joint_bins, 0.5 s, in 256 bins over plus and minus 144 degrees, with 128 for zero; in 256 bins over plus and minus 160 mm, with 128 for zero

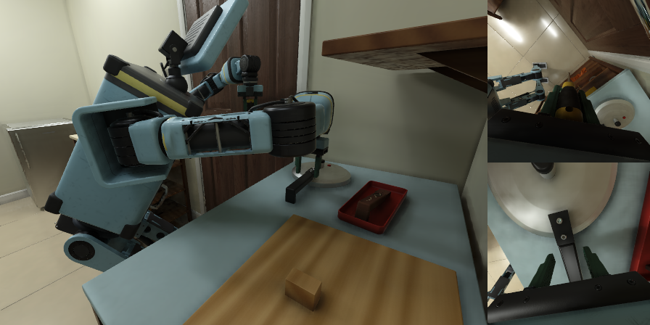R joints 129 25 -92 88 -85 90 20, 558 -103 63, 0 0 -100, 68 -73 0, 54. L joints 156 54 -94 113 118 -103 138, 428 253 229, -2 -1 -100, 97 -24 -2, 33. Torso joints 307. Base. Camera 248 -761 349, 13 93 -33, 99 -15 -3

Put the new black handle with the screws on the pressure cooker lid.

130 128 129 127 130 130 128 126 128 128 128 128 128 128 128 0 128 128 128 128
